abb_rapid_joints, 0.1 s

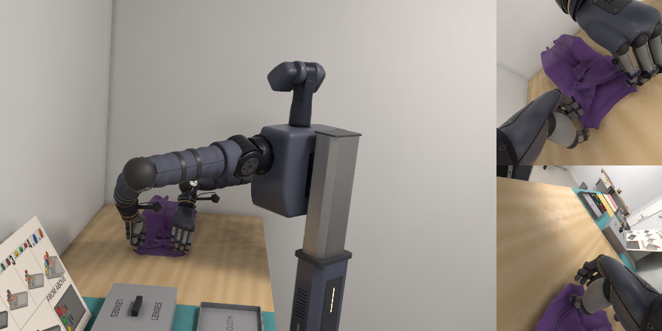R joints 64 -11 -93 75 96 -63 -74, 312 230 831, 10 13 -99, -86 51 -2, 27, tips 15 26 124, 21 68 126, 4 68 125, -13 68 122, -28 70 109. L joints 23 85 -53 111 100 -32 -41, 405 354 830, -1 1 -100, -64 77 1, 27, tips 15 -26 125, 21 -68 126, 4 -68 125, -12 -68 122, -27 -71 109. Torso joints 702. Base. Camera -1165 1350 1536, 71 -67 -21, -67 -74 9
T_ROB_R: MoveAbsJ [64.2,-11.0,-93.2,74.6,95.6,-63.3,-74.1], vmax, fine, tool0;
T_ROB_R: g_MoveTo 26.8;
T_ROB_R: Set_thumb [14.9,25.8,124.0];
T_ROB_R: Set_index [21.1,67.5,125.5];
T_ROB_R: Set_middle [4.1,67.6,125.3];
T_ROB_R: Set_ring [-12.7,68.4,121.7];
T_ROB_R: Set_little [-27.6,70.4,109.0];
T_ROB_L: MoveAbsJ [22.9,85.4,-53.0,110.7,100.1,-32.3,-41.2], vmax, fine, tool0;
T_ROB_L: g_MoveTo 26.8;
T_ROB_L: Set_thumb [15.3,-26.0,124.8];
T_ROB_L: Set_index [21.3,-67.8,125.7];
T_ROB_L: Set_middle [4.0,-67.7,125.5];
T_ROB_L: Set_ring [-12.4,-68.4,121.6];
T_ROB_L: Set_little [-27.4,-70.9,108.9];
Set_torso [702.1];
Set_base [0.0,0.0,0.0];

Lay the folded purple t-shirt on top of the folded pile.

T_ROB_R: MoveAbsJ [63.2,-11.3,-93.2,73.7,94.9,-63.5,-74.5], vmax, fine, tool0;
T_ROB_R: g_MoveTo 26.5;
T_ROB_R: Set_thumb [15.0,25.7,124.0];
T_ROB_R: Set_middle [4.1,68.2,125.3];
T_ROB_R: Set_ring [-12.7,68.8,121.7];
T_ROB_R: Set_little [-27.6,70.8,109.2];
T_ROB_L: MoveAbsJ [22.3,84.8,-53.4,110.1,99.7,-31.1,-41.9], vmax, fine, tool0;
T_ROB_L: g_MoveTo 27.2;
T_ROB_L: Set_thumb [15.2,-26.1,124.8];
T_ROB_L: Set_index [21.3,-67.7,125.7];
T_ROB_L: Set_middle [3.9,-68.0,125.5];
T_ROB_L: Set_ring [-12.5,-68.3,121.6];
T_ROB_L: Set_little [-27.3,-70.7,108.9];
